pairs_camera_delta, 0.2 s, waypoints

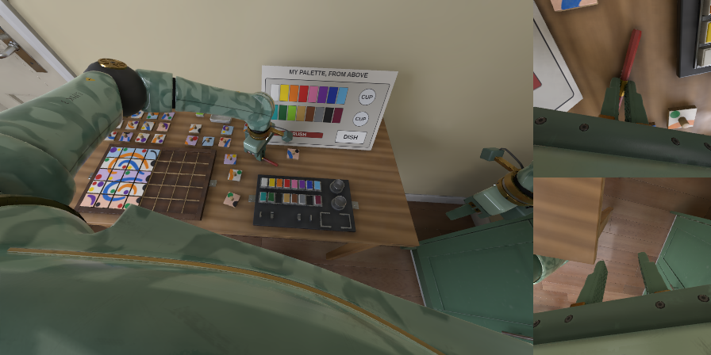R 492 85 494, 1 47 88, 93 -33 16, 44. L -21 -77 683, 0 47 88, -51 76 -41, 9. Base. Camera 583, 0 -47 -88

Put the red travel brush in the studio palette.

R: position x=+0 y=+1 z=+0 rotation rx=-0.1 ry=+0.0 rz=-0.3 | L: position x=+6 y=-4 z=-41 rotation rx=-0.1 ry=-0.1 rz=-0.7 grip=-9 | base forward=+0 left=+1 turn_left=+0.0
